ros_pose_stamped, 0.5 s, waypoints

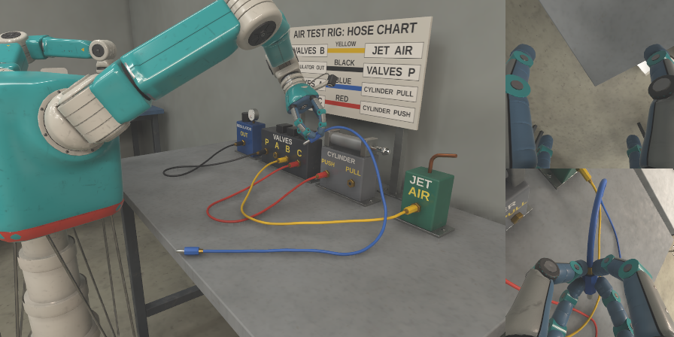R 489 -442 193, -17 -63 -76, -98 19 6, 13, tips 0 -11 121, 11 0 121, 0 16 122, -15 0 122. L 369 327 171, 0 0 -100, 0 -100 0, 126, tips 0 73 123, 73 0 123, 0 -73 123, -73 0 123. Base. Camera -237 -903 385, 70 64 -31, 67 -74 -1
right_pose: {position: {x: 0.4892, y: -0.4422, z: 0.1933}, orientation: {x: 0.603, y: -0.717, z: 0.201, w: 0.286}}
right_gripper: {position: 0.0134}
right_thumb: {thumb_x: 0.0000, thumb_y: -0.0112, thumb_z: 0.1214}
right_index: {index_x: 0.0115, index_y: 0.0000, index_z: 0.1211}
right_middle: {middle_x: 0.0000, middle_y: 0.0156, middle_z: 0.1222}
right_ring: {ring_x: -0.0150, ring_y: 0.0000, ring_z: 0.1221}
left_pose: {position: {x: 0.3694, y: 0.3266, z: 0.1707}, orientation: {x: -1.000, y: -0.002, z: 0.000, w: 0.002}}
left_gripper: {position: 0.1261}
left_thumb: {thumb_x: 0.0000, thumb_y: 0.0727, thumb_z: 0.1231}
left_index: {index_x: 0.0728, index_y: 0.0000, index_z: 0.1231}
left_middle: {middle_x: 0.0000, middle_y: -0.0728, middle_z: 0.1231}
left_ring: {ring_x: -0.0728, ring_y: 0.0000, ring_z: 0.1231}
base: {forward: 0.0000, left: 0.0000, turn_left: 0.000}

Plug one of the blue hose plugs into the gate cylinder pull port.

right_pose: {position: {x: 0.4911, y: -0.4505, z: 0.1618}, orientation: {x: 0.378, y: -0.892, z: 0.057, w: 0.242}}
right_gripper: {position: 0.0000}
right_thumb: {thumb_x: 0.0000, thumb_y: 0.0119, thumb_z: 0.1044}
right_index: {index_x: -0.0195, index_y: 0.0000, index_z: 0.0951}
right_middle: {middle_x: 0.0000, middle_y: -0.0194, middle_z: 0.0951}
right_ring: {ring_x: 0.0190, ring_y: 0.0000, ring_z: 0.0950}
left_pose: {position: {x: 0.3700, y: 0.3263, z: 0.1705}, orientation: {x: -1.000, y: -0.002, z: 0.000, w: 0.002}}
base: {forward: -0.0001, left: 0.0000, turn_left: 0.000}
